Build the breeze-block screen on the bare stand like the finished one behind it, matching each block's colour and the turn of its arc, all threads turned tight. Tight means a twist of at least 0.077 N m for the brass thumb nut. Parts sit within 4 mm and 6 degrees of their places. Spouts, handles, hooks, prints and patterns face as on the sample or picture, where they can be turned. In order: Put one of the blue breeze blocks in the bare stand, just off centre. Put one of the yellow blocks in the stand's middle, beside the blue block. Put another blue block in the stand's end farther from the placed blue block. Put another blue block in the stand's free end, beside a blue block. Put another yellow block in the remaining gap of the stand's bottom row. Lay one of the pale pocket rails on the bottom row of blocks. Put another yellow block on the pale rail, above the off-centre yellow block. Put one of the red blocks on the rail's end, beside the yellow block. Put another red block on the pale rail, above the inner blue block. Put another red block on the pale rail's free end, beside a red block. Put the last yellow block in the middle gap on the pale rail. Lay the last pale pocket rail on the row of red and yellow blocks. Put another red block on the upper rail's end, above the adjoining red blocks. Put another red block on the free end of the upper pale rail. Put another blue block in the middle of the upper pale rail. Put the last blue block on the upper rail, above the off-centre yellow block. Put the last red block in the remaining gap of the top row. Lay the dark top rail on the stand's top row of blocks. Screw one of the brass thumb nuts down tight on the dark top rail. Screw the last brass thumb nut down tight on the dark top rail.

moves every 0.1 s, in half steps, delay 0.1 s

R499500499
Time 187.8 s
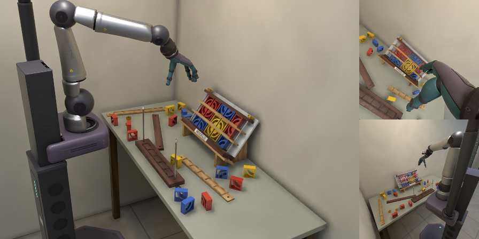C527 R507635612500600500583500556096t515488623i521606624m504606625r487607622l472604602e400566585

hold
Ri501500500r500489501l500498501
Ri502500500m501500500r500458494l502476507
Rm502500500r502436467l506446496
Rm502500500r503449447l507439468
Ri501500500r502476456l504462454
Rl502488463
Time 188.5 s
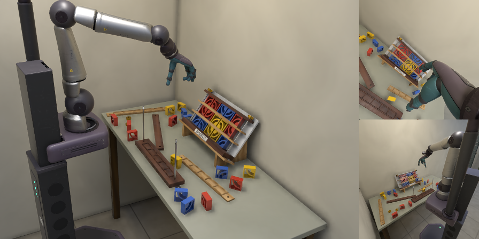C527 R507635612500600500583500556096t515488623i523606624m506606625r489543591l477550598e400566585

Rl500500483
Rr500501495l501500494
R500496497r500500498
R500486497r500500498e500488500
R500474497r500500499e500474500
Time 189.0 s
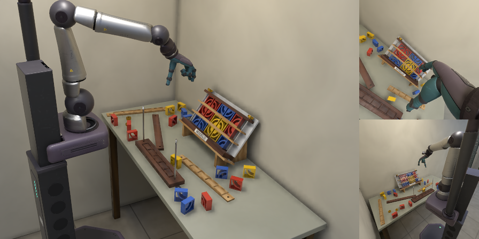C527 R507635612500600500583500556096t515488623i524605624m506606625r490540568l479539560e400566585

R500460500e500458500
R500448500e500450500
R500436500e499446499
R499434499e497446500
R499438499e497446500
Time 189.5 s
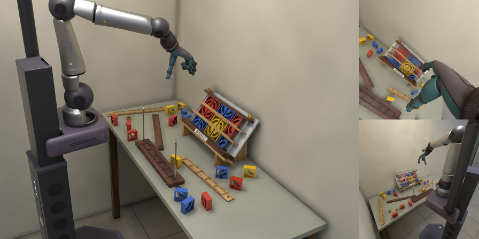C527 R507627612500600500583500556096t515488623i524605624m506606625r490540567l479539559e400558585

R499444499e500446500
R499446499e500446500
R499448499e500446500
R500448497e500446500
R500446497e500446500
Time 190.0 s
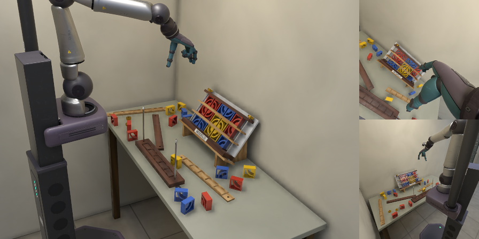C527 R507614612500600500583500556096t515488623i524605624m506606625r490540567l479539559e400547585

R499444499e500446500
R499446499e500446500
R499446499e500446500
R499448499e500446500
R500448497e500446500
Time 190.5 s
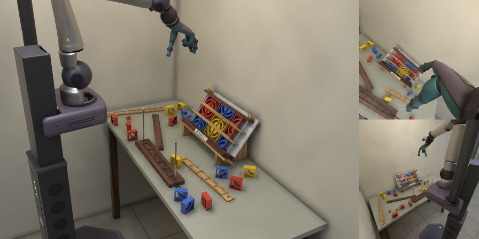C527 R507603612500600500583500556096t515488623i524605624m506606625r490540567l479539559e400535585

R500446497e500446500
R500446497e500446500
R500450500e501446501
R500462500e503450500
R499476499e503464500
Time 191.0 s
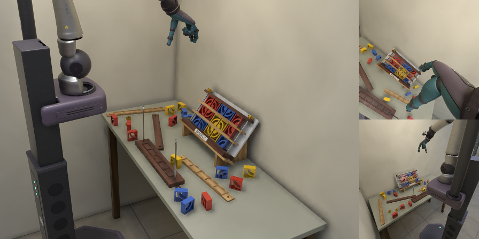C527 R507592612500600500583500556096t515488623i524605624m506606625r490540567l479539559e400524585

R499490499
hold
hold
hold
R504508496500502500500t500506501i500491501m500493500
R509522492500504500500t500512501i500485501m500488500
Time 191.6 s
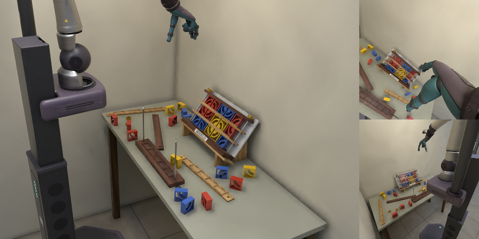C527 R507590612500600500583500556096t515488623i524605624m506606625r490540567l479539559e401520585

R520548486500508500500t500513501i500486500m500488500
R530572481500512500500t500513500i500490500m500488500
R541596478500518500500t500505500m500495500
R548612473500520500500t500505500m500495500
R552622471500522500500t500505500i500498500m500499500r500500499
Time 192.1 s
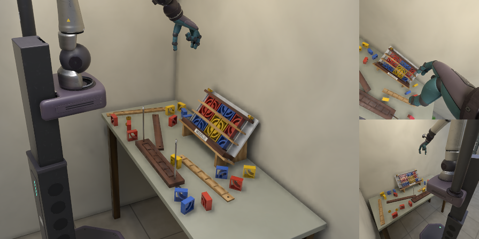C527 R512600610500600500586500551069t515504624i524587625m506590625r490540567l479539559e407519587

R551624470500520500500t500513500i500495500m500495500r500500497l500501499
R551624470500522497500t500504500i500498500m500498500r500500499l500501500
R551622470500522497500t500497500i500502500
R552622469500522497500l500500501
R552622469500520500500
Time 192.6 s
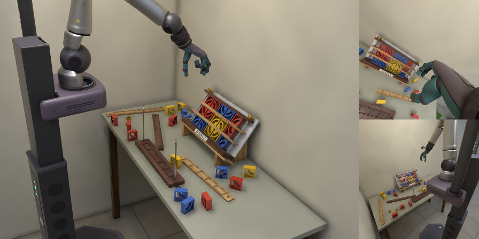C527 R523626604500600500593500537059t515511624i524584626m506587625r490540566l479540559e427522590

R552622469500520500500
R551622470500522500500
R549622472500522497500
R548622473500522497500
R546622472501522499500
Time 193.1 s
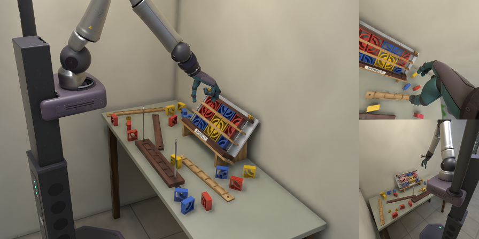C527 R534652598499600500597501523065t515507624i524587625m506587625r490540566l478539560e452532583

R549620472501522499500
R552620471501522499500
R554620473500520497500
R554620473499520499500
R552620471499520499500
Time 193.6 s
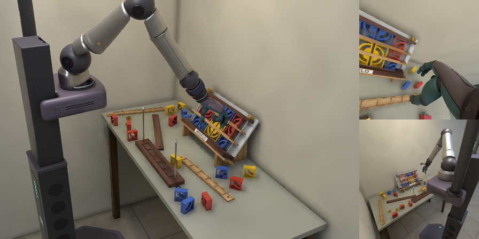C527 R545678592500600500600500507065t515507624i524587625m506587625r490540566l478539560e472554564

R551622473500520500500
R547624475501522499500e554626484
R537624479500520497500e546626487
R527618484500520497500e538622491
R516598491499516499500e527598500
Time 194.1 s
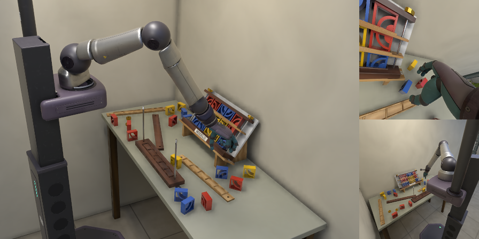C527 R555704586500600500600501492065t515507624i524587625m506587625r490540566l478539560e485579560

R510574495499512499500
R501546499
R499522499
hold
R497500500
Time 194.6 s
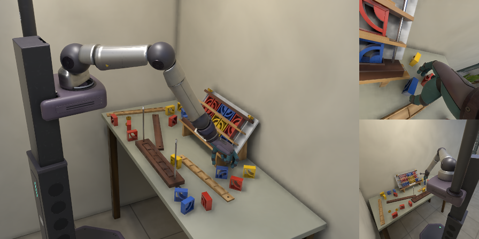C527 R558719584500600500599500484065t515507624i524587625m506587625r490540566l478539560e489594560

hold
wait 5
R496496502
hold
hold
hold
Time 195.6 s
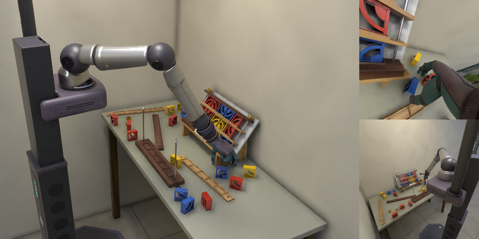C527 R557719585500600500599500484065t515507624i524587625m506587625r490540566l478539560e489594560

R497504500500502500500
R496512499
R496524499
R496530499t500505500i500495500m500495500
R497528500
R497520500t500505500m500495500
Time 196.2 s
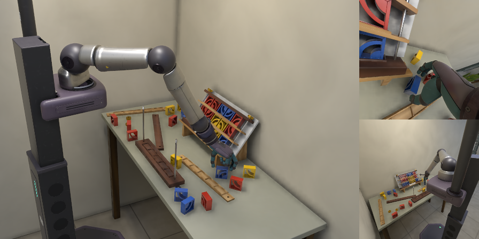C527 R557724584500600500599500484060t515509624i524584626m506584625r490540566l478539560e489597560

R497514500t500505500i500495500m500495500
Rt500504500i500495500
Rt499500500i500499500m500499500
Rt500504500i500499500m500498500l500500499
Rt501509499i500497499m500496499r500500497l500500497
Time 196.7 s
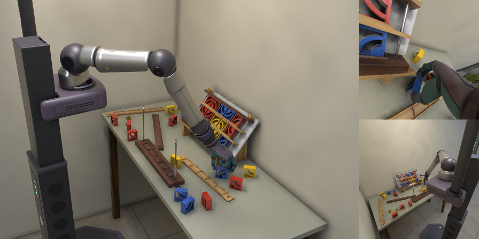C527 R557726584500600500599500484051t515513624i524579626m506579625r490540566l478539560e490600560

Rt501512499i500495500m500495499l501500497
Rt501510499m500495499r500500497
Rt500511499i499493500m500493499r500500497l501501498
R497492500i499493499l501501498
R497482500t500512499m500493499r500500497l500500498
R496466499503496500500t501511499i500495499m500494499r500500497l500500498
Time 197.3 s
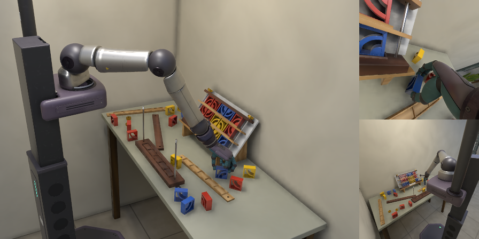C527 R557726584500600500599500484048t515515624i523578626m506578625r490540561l479540555e490600560

R493452496503490500500t501510499i500496500m500495499l500500498e489458482
R485444492500480500500t501508499i500497500m500496499r500501498l500501498e484452473
R477442490500470500500t500507499e476450458
R468444491500462500500t500506499i500497499m500497499r500502500
R459448495500456500500l500500501
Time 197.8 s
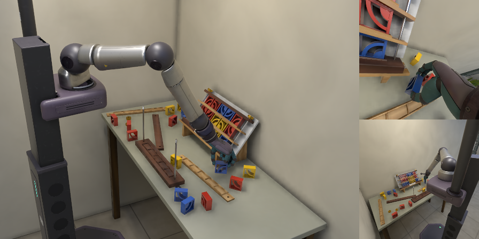C527 R555717584500600500600500493049t515514624i524578626m506578625r490540558l478541552e487591556

R448452502500452500500t500509499m500496499
R438458512500452500500t500512499i499495500m500494499r500501499l501500500
R429464520501452501500t501513499l500501499
R424468529501452501500i499494500r500501498l500501498
R420474533500452500500
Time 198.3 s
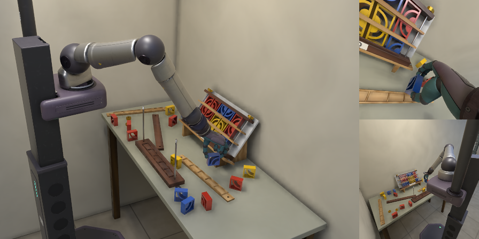C527 R545708584500600500597500526048t515515624i524578625m506578625r490542558l479541553e479583544

R416476538500450500500t500510499i500495499m500494499
R415480542500450500500t500508499i500496499m500495499
R413482543501450501500t500507499m500496499
R414484546501452501500i500497500r499500501l501499501
R415486545501452501500t500509499
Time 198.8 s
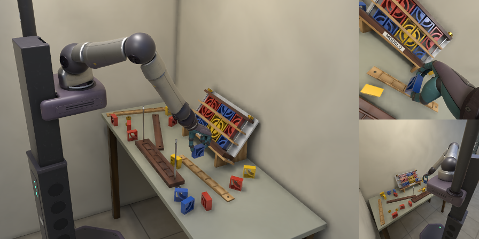C527 R528703593500600500582500558049t515514624i524578625m506578625r490543556l478542551e473580536

R416488546500452500500t500512499i500495500m500494499
R418490545500452500500r500500499l500500499
R419494546500452500500i499494499
R422496546501452501500t501510499i499495499m500494499l500501499
R422500546501452501500t501508499i499496499m500495499r500501499
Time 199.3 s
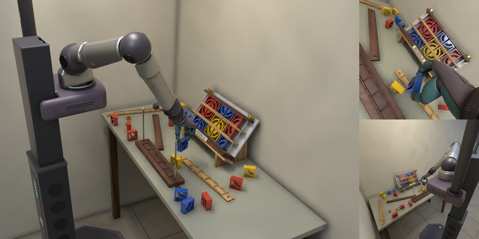C527 R511701602500600500557500582048t515515625i524578626m506578625r490542557l478541551e470579533

R422504546501450501500t501507499i500497500m500496499r500501500
R426510544500450500500r500500501l501499501
R427514543500452500500t500510499i500496500m500495499
R432520541500452500500t500511499i499495500
R433524539500452500500i499495499r500500499l500501500
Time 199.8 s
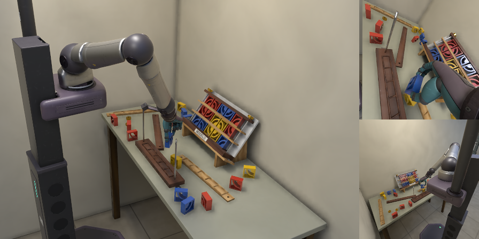C527 R496702612500600500524500597049t516514624i524578626m506578625r490543557l479541552e472581535

R436528536500452500500r500501499l500501499e532526536
R441530533500452500500t500509499i500496499
R447532530501452501500
R455532527500452500500
R463532521500452500500t500510499
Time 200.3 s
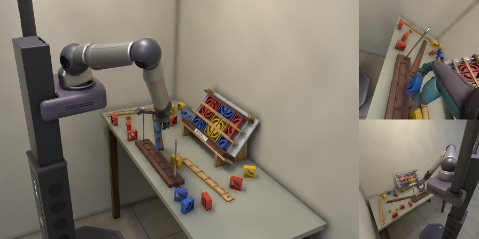C527 R484708620500600500490500599048t515515624i524578625m506578625r490543556l478542551e478586541

R471528514500454500500
R482524508500460500500
R488516505500468500500
R495510503500478500500
hold
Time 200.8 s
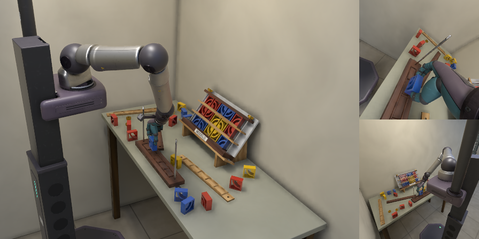C527 R478714623500600500460500592048t515515624i524578625m506578625r490543556l478542551e483592548

hold
R499500499
hold
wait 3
R497510500501498499500
R497520497502496494500
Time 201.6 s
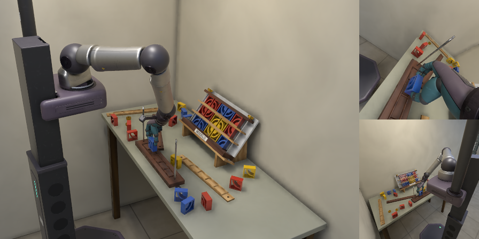C527 R478715623500600500455500589048t515515624i524578625m506578625r490543556l478542551e484593549

R497526497
R497524497
R497516497
R499510499t501507499i500497500m500496499
R499506499t500502500i500499500m500499500
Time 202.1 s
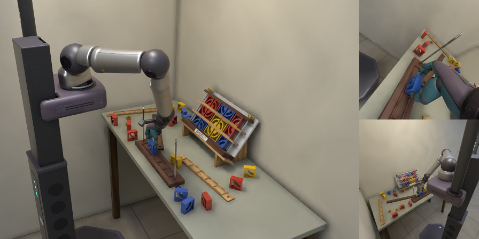C527 R478720623502600501453500588048t515515624i524578625m506578625r490543556l478542551e485597548

Rt500499500i500501500m500501500
Rt500497500i500503500m500503500
Rt500495500i500505500m500505500
Rt500492500i500508500m500508500r500498504l501498502
Rt500495500i500506500m500506500r500499504l501497503
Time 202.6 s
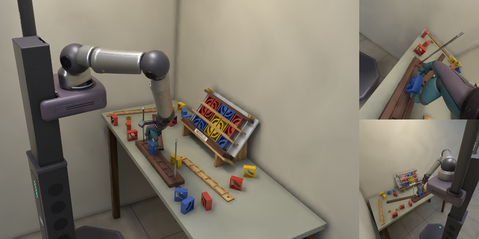C527 R478720623502600501453500588054t515511624i524581625m506581625r490543556l478542551e485598548

Rr500499505l500499504
Rr500500502l500499503
R497492500r500500502
R497482500r500500502l500500502
R499466501l500500502
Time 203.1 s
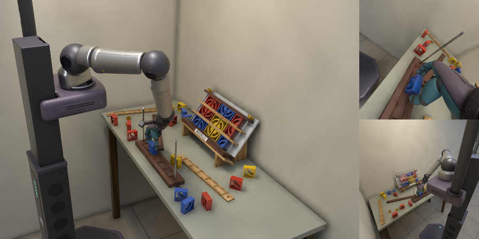C527 R478720623502600501453500588065t515506624i524587625m507587625r490542562l479539556e485598548

R499452501r500500502
R505444512r500500502l500500502
R512446529
R526458555501498501500r500499501l501500502
R537474581501494501500r500499501
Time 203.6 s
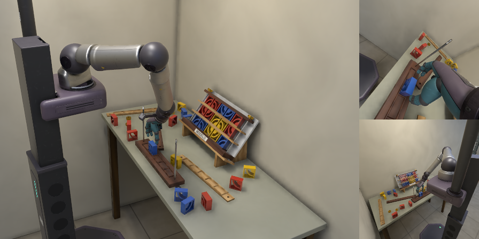C527 R479711624502600501453500588065t515506624i524587625m507587625r490542565l478539558e484590549

R547492603503494503500
R554508617501494501500r500499501
R554518620501496501500
R552522613
R544520595501498501500
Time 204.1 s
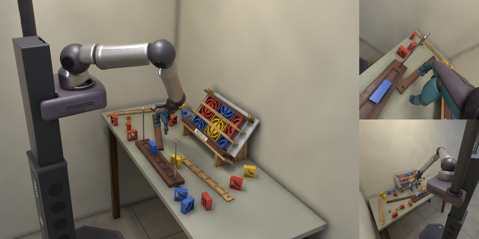C527 R489710645500600502450499587065t515506624i524587625m507587625r490540566l479539560e490593565

R531514570
R518508543
hold
hold
hold
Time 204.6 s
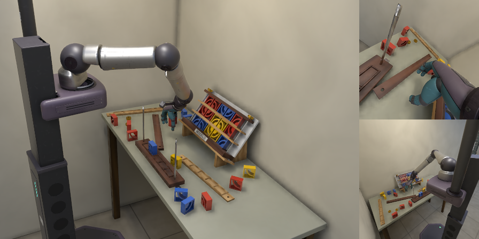C527 R496713659500600502449498586065t515506624i524587625m507587625r490540566l479539560e493599577

hold
hold
hold
R500500497
hold
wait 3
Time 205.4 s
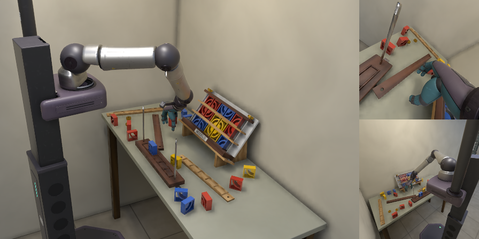C527 R496713659500600503449498586065t515506624i524587625m507587625r490540566l479539560e493600577

B501503500
B503513500
B506528500
B510543500
B512554500
B514560499
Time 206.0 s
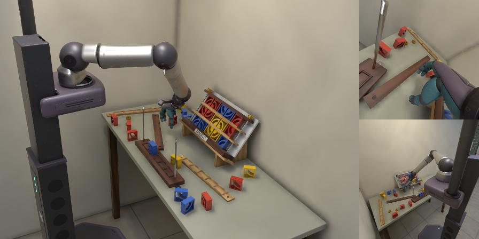C527 R493713668500600503450497586065t515506624i524587625m507587625r490540566l479539560e489600586

B514561499
B513558499
B511552500
B509542500
B507529500
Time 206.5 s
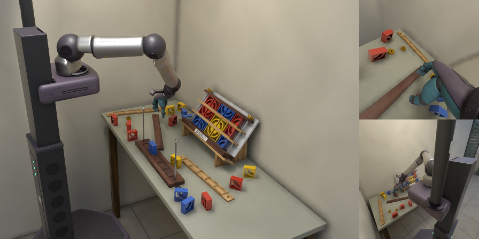C527 R481713697500600502450498586065t515506624i524587625m507587625r490540566l479539560e478599615

B503513500
hold
hold
hold
hold
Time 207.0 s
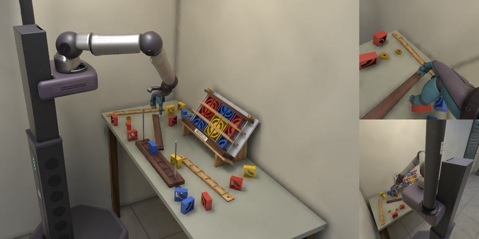C527 R479713703500600503450498586065t515506624i524587625m507587625r490540566l479539560e475599621

hold
hold
hold
hold
R501498508
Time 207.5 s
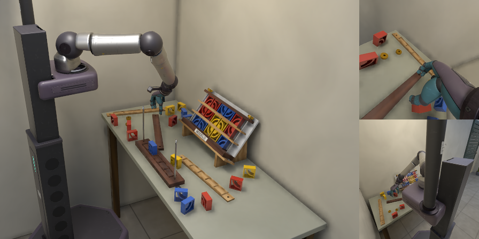C527 R479713704500600502450498586065t515506624i524587625m507587625r490540566l479539560e475600622

R506496521
R516494546500498500500
R525492565
R537492588500496500500
R543492602501496501500t500506500i500494500m500494500
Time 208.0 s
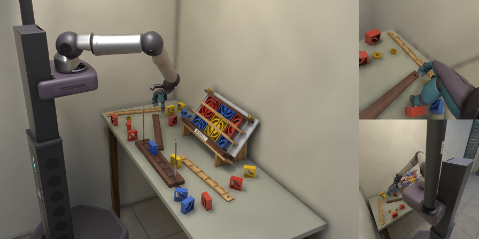C527 R482712711500600502449498586065t515506624i524587625m507587625r490540566l479539560e476601627

R549496610501496501500t500512500i500488500m500488500
R549502610501496501500t500512500i500488500m500488500
R546512602t500511500i500494500m500495500
R541522590500496500500t500503500i500495500m500495500
R531530565t500502500
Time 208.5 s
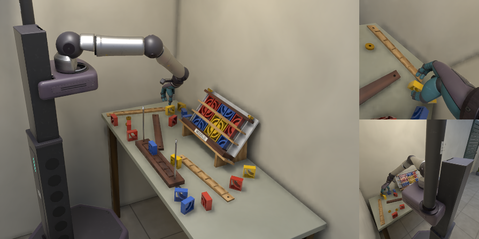C527 R492713733498600503447497584040t515520624i524575625m506575625r490540566l479539560e475610647

R519532541i499498500m500498500
R510524519t500506499i499497500m500497499r500500498l500500498
R503514508t500502500i500499500m500498500r500500499l500500499
Rt500505499i500497499m500497499r500500499
Rt499499500i500501500m500501500r500500501l500500501
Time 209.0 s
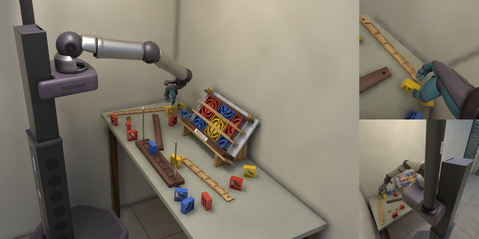C527 R496718741498600503446497584032t516523624i524571625m506570625r490540565l479539558e471620658

hold
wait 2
R498506496
R498514496
R496526496
R497532497501498501500t500504500i500495500m500496500
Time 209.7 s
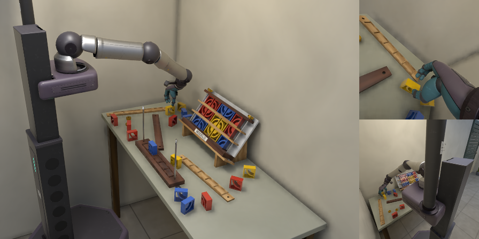C527 R496720741498600503446497584034t515523624i523571625m506572625r490540566l479539559e471621659

R497530497
R499522499i500495500m500496500
R499512499t500503500i500495500m500496500
R499506499t500503500i500496500m500496500
Rt500503500m500496500
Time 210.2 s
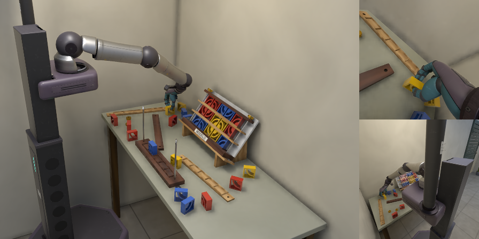C527 R496725741498600503445496583024t515527624i523566625m506567625r490540566l479539559e469626661

Rt500503500
Ri500498500m500499500
Rt501506498i500496499m500498499r500501498l500500498
Rt501510497i499494498m500496498r500500497l501500497
hold
R499492499t501510497i499494498m499495498r500500497l501501497
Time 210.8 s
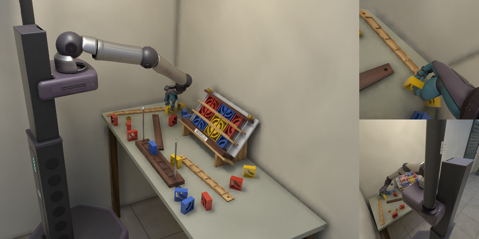C527 R496726741498600503445496583018t515530624i524562625m507563625r490541564l479539558e469627661

R497482497t501509498r500500497
R498466493501504499500l500500498
R497452482501508499500r500500497l500500498
R495440461500518500500
R492432431500528500500r500501497l500501498
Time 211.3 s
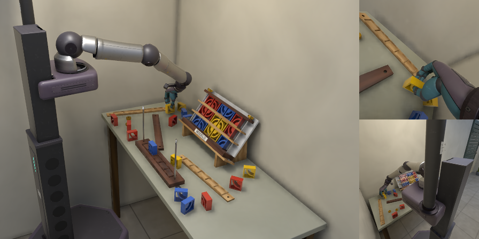C527 R496722740498600504446496584017t515530624i523562625m506563625r491540560l479540554e471622658

R489432404500538500500
R486438383500544500500
R485448372499546501500r499501498l500501499
R485458366500546503500
R485466363500544503500
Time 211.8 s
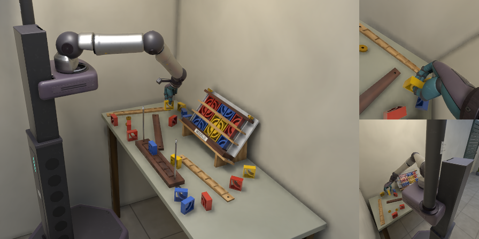C527 R494709722500600504470496595017t515530624i523562625m506563625r490541557l479541552e476601634

R486472362500544500500
R488474363500542500500r500502499l500500499
R488476363500542500500
R489476362500544500500
R489476362499544501500
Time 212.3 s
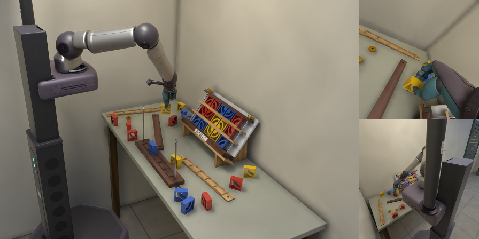C527 R491703693500600504501496600017t515530624i523562625m506563625r490543556l478542551e471588608

R490476363499546501500
R490476363500546500500
R490478363500546500500
R490480363500544500500
R490486363499544501500
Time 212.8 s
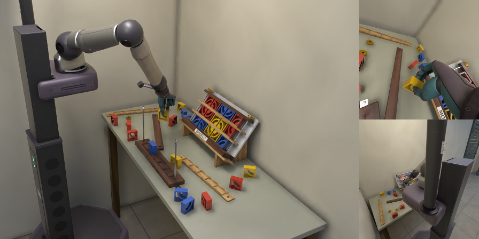C527 R489698665502600504534496594017t515530624i523562625m506563625r490543555l478542551e457580584

R490492363499544501500
R489500362500544500500
R489506362499544499500
R490512363499544499500
R489518367500544500500
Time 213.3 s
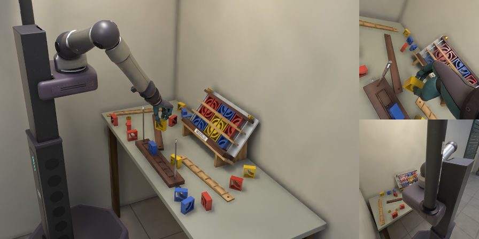C527 R487697636503600503562496578017t515530624i523562625m506563625r490543555l478542551e438578565

R490524382500544500500t500509498
R491528401500544500500
R494526431497540500500
R496522459499532501500
R497514482499522501500
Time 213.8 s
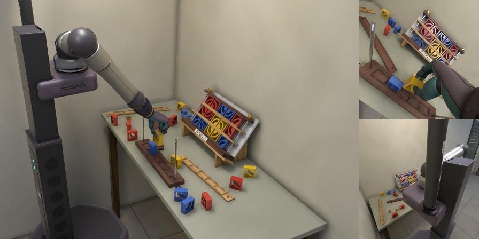C527 R485701612503600502583496555017t514530624i523562625m506563625r490543555l478542551e422583554

R498508493500512500500
R499502499499506499500
R499500501
hold
hold
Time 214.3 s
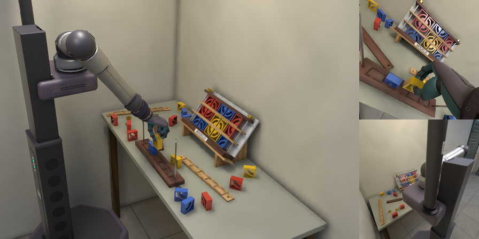C527 R485703609503600502589496546017t514530624i523562625m506563625r490543555l478542551e421584554

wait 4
R500500503
hold
hold
hold
R499504501501504499500
